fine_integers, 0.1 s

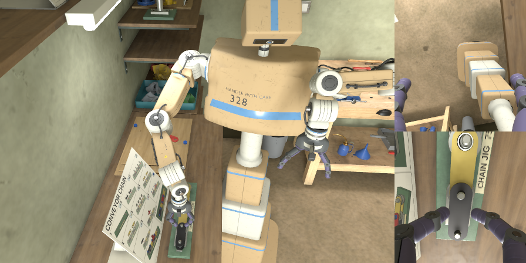R 430 -206 82, 0 1 -100, -26 97 1, 27, tips 0 -22 146, 0 22 147. L 357 203 443, 0 0 -100, 0 -100 0, 126, tips 0 75 146, 0 -74 147. Base. Camera 1121 74 1160, -75 -23 -63, -28 96 0
42962,-20561,8159,-4099,31139,143,2685,0,-2173,14588,0,2172,14658,35737,20283,44328,31399,2,-42,12610,0,7456,14601,0,-7407,14654,0,0,0

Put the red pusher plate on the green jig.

38320,-22777,8706,-5463,30992,528,2163,0,-1936,14588,0,1872,14558,35656,20118,44376,31425,2,-40,12610,0,7457,14601,0,-7407,14654,-4,-2,3
